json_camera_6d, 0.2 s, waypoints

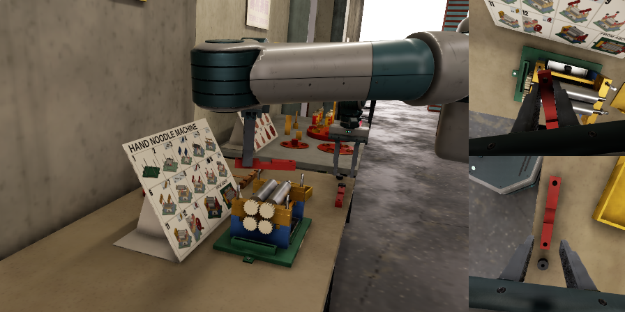R 383 59 1331, -4 96 27, -94 -13 31, 46. L 32 10 953, -5 96 27, -1 -27 96, 22. Base. Camera 483, 5 -96 -27
{"right": {"position": [0.383, 0.059, 1.331], "rotation": [-0.330, 0.238, -0.914, -0.943, -0.129, 0.307], "gripper": 0.046}, "left": {"position": [0.032, 0.010, 0.953], "rotation": [-0.999, -0.044, -0.023, -0.011, -0.270, 0.963], "gripper": 0.022}, "base": [0.000, 0.000, 0.000]}

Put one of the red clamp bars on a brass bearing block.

{"right": {"position": [0.383, 0.059, 1.332], "rotation": [-0.330, 0.237, -0.914, -0.943, -0.129, 0.307], "gripper": 0.046}, "left": {"position": [0.031, 0.040, 0.938], "rotation": [-0.949, -0.125, 0.288, 0.311, -0.239, 0.920], "gripper": 0.000}, "base": [0.000, 0.000, 0.000]}
